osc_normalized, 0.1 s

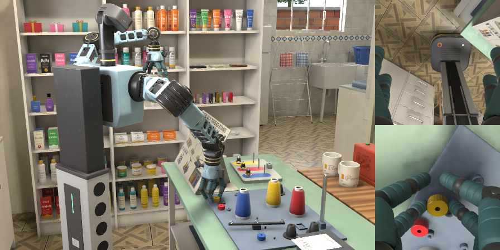R 161 -452 32, 0 0 -100, 100 -9 0, 9, tips 19 -15 129, 19 10 128, -19 19 130, -19 -19 131. L 472 146 417, 0 0 -100, 0 -100 0, 112, tips 19 66 131, 19 -66 131, -19 -66 131, -19 66 131. Base. Camera -1008 -1306 672, 75 62 -24, 64 -77 -1

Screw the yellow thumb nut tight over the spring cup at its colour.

[0.002, 0.001, 0.119, 0.000, 0.000, 0.000, 0.85, 0.000, 0.000, 0.000, 0.000, 0.000, 0.000, 0.000, 0.000, 0.000, 0.000, 0.000, 0.000, 0.000, 0.000, 0.000, 0.000, 0.000, 0.000, -1.00, 0.000, 0.000, 0.000, 0.000, 0.000, 0.000, 0.000, 0.000, 0.000, 0.000, 0.000, 0.000, 0.000, 0.000, 0.000]
